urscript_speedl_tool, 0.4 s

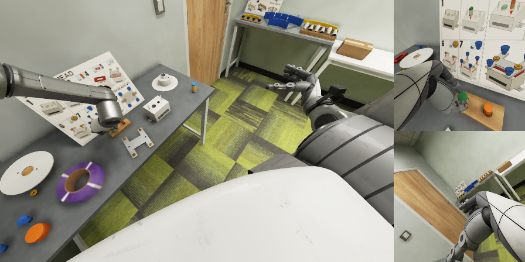R 299 287 422, -66 17 73, 73 -6 68, 104, tips 9 -10 133, 25 112 135, 7 113 135, -11 113 131. L -446 562 388, -6 94 34, 98 0 19, 11, tips 15 -30 135, 17 -67 136, 7 -47 80, -11 -44 72. Base. Head -25 57. Camera 613, 0 84 55, 100 0 0

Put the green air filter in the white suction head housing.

speedl(in_tool([0.000, 0.000, 0.000, 0.00, 0.00, 0.00]), a=5) # right
rq_move(0) # right
set_thumb([0.000, 0.000, 0.000]) # right
set_index([0.000, 0.000, 0.000]) # right
set_middle([0.000, 0.000, 0.000]) # right
set_ring([0.000, 0.000, 0.000]) # right
speedl(in_tool([0.005, 0.001, -0.012, 0.00, 0.00, 0.00]), a=5) # left
rq_move(255) # left
set_thumb([0.003, -0.025, -0.007]) # left
set_index([0.004, 0.024, -0.007]) # left
set_middle([0.000, -0.002, -0.013]) # left
set_ring([0.000, 0.000, -0.010]) # left
set_base([0.000, 0.000, 0.000])
set_head([0.00, 0.00])
